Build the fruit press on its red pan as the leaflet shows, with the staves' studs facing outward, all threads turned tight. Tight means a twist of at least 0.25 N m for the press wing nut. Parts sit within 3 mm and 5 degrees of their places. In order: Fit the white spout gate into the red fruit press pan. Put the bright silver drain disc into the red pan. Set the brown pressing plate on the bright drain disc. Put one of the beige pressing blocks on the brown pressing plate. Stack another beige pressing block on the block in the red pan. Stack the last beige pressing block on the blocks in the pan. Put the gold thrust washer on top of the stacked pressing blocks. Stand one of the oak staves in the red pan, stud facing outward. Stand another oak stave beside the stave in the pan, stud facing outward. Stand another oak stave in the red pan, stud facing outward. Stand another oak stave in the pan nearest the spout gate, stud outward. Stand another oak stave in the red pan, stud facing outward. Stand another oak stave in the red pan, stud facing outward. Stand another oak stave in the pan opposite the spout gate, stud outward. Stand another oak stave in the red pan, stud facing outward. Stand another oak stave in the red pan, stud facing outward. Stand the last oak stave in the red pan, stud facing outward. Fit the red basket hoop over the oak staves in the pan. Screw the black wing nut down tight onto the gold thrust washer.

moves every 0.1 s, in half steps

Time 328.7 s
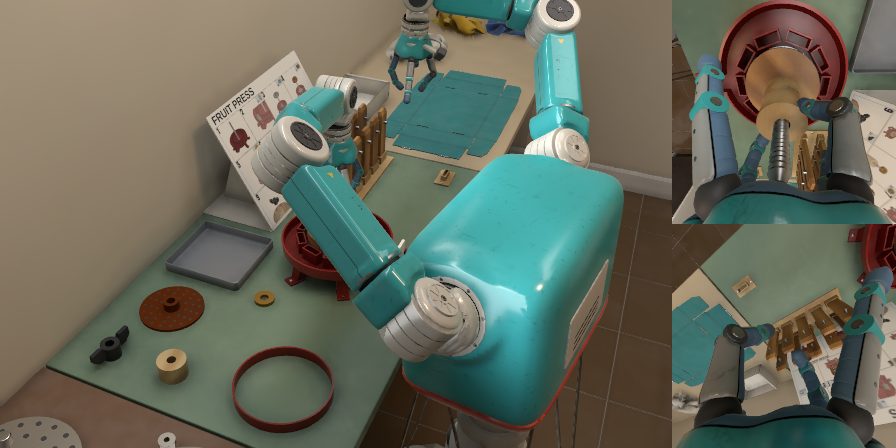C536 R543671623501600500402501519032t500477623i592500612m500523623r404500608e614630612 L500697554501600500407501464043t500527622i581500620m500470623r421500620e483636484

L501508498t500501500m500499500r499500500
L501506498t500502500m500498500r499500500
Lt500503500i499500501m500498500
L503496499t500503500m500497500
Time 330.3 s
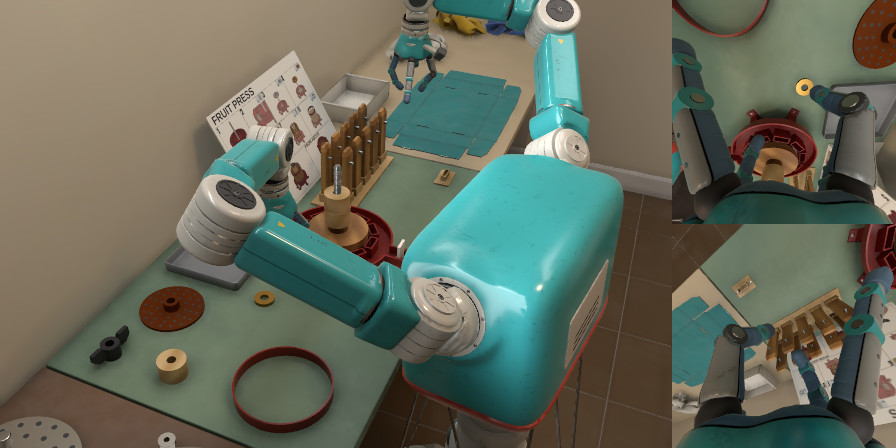C536 R543671623501600500402501519032t500477623i592500612m500523623r404500608e614630612 L472700511500600501405500469075t500544623i596500609m500456623r408500612e463634440

L420546418500504500500r495500495
L419546419499504502500
L417546423499506502500
L415546426r497500497e497530442
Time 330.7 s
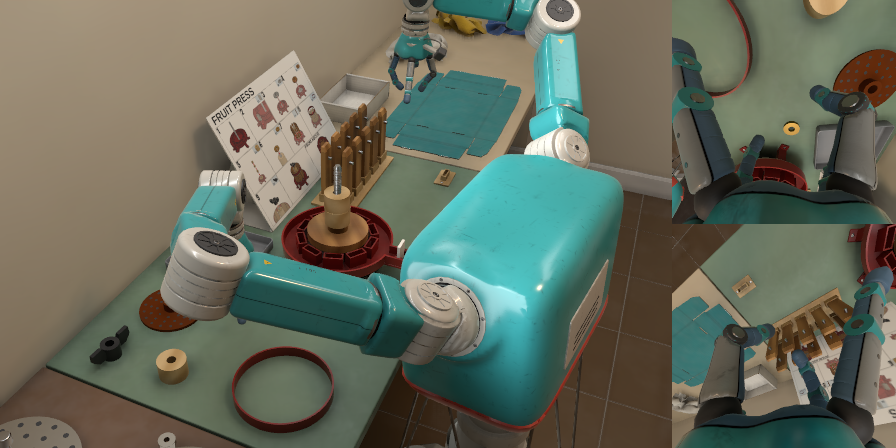C536 R543671623501600500402501519032t500477623i592500612m500523623r404500608e614630612 L451712491500600501404500473075t500544623i596500609m500456623r407500611e459643422

L412546427500504500500r497500497e500526450
L411544429500504500500
L418540433499504502500
L427536442
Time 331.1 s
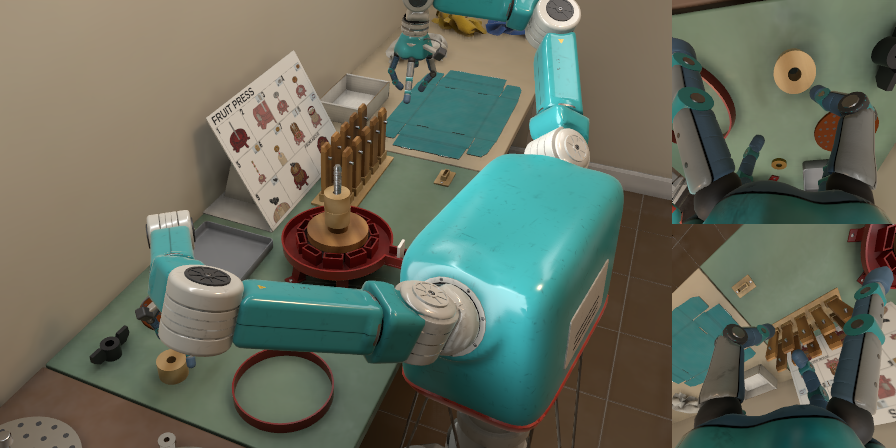C536 R543671623501600500402501519032t500477623i592500612m500523623r404500608e614630612 L432722477500600500403500476075t500544623i596500609m500456623r407500612e459649413

L449524461
L469514477
L485504490
L497498496
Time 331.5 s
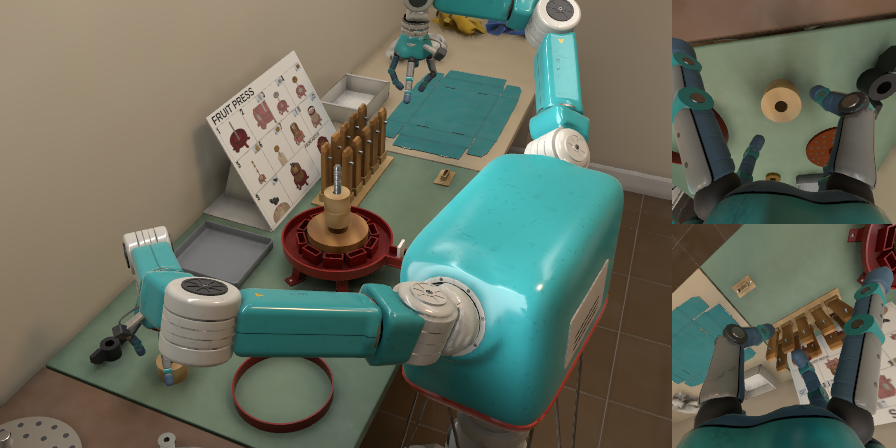C536 R543671623501600500402501519032t500477623i592500612m500523623r404500608e614630612 L425726472499600500403500476075t500544623i596500609m500456623r408500612e458652411

hold
hold
L502504501t500496500m500504500
L503514499t500495500m500505500
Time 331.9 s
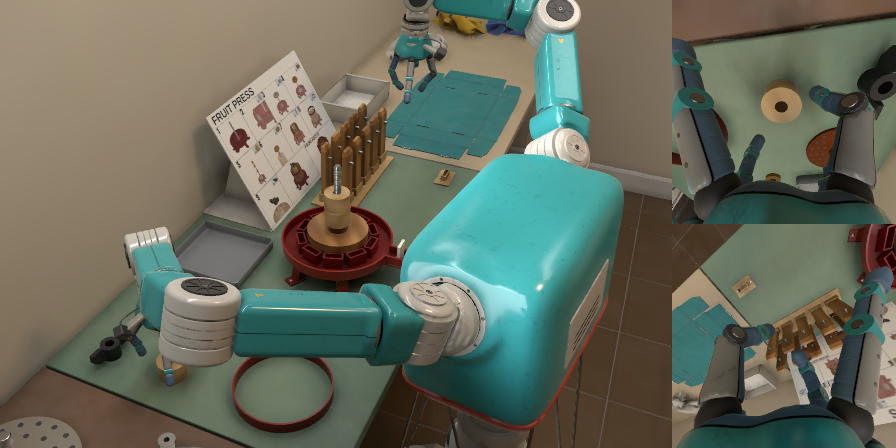C536 R543671623501600500402501519032t500477623i592500612m500523623r404500608e614630612 L426727472499600500403499476072t500542623i596500609m500458623r408500612e458652411

L504532497t500495500m500505500
L505544498t500495500m500505500
L504536500t500495500m500505500
L503520499t500495500m500505500
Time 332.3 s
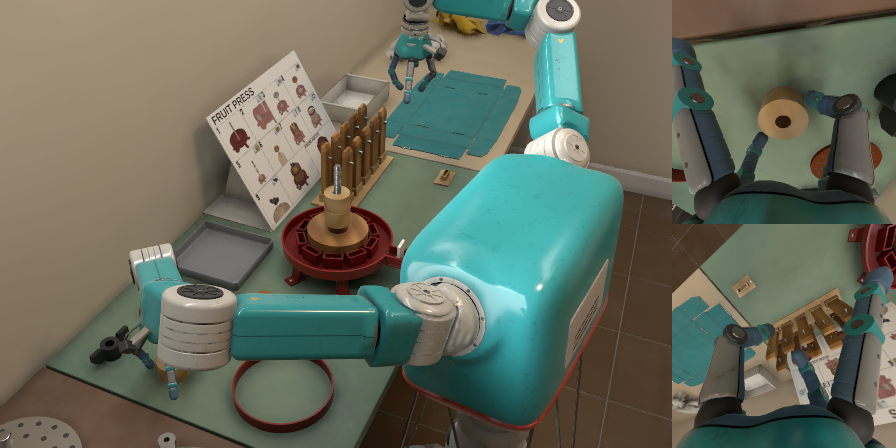C536 R543671623501600500402501519032t500477623i592500612m500523623r404500608e614630612 L426734472499600500403499476061t500537623i596500609m500463623r408500612e457655412

L501508498t500495500m500505500
Lt500495500m500505500
Lt500495500m500505500
Lt500495500m500505500
Lt500494500m500505500
